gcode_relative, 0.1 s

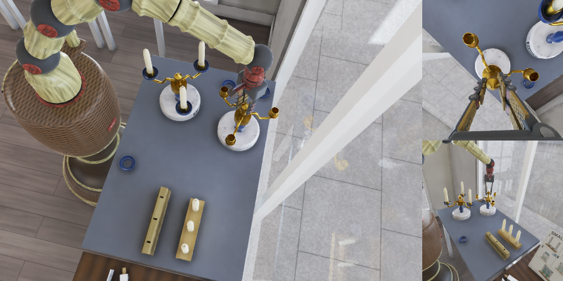R 699 187 219, 1 0 -100, -87 50 -1, 28. Camera 762 -411 1247, -11 38 -92, 92 39 5

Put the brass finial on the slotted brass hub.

G91 G1 X0.6 Y-0.2 Z-2.5 A0.0 B0.0 C0.0 S18.6
